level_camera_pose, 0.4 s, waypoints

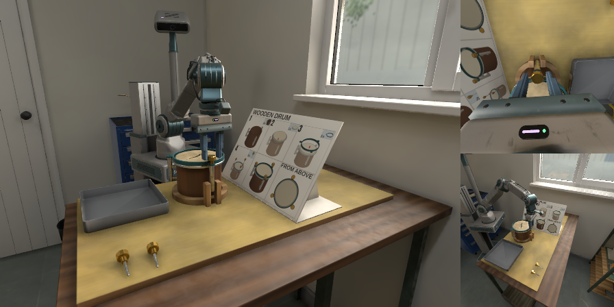R -54 214 754, 0 100 -1, -84 -1 -54, 36. Base. Camera 1252, 0 27 96, 100 0 0
R486553439500600499416499446036 B500500500

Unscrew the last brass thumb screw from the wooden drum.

R486555439500600500416500446013
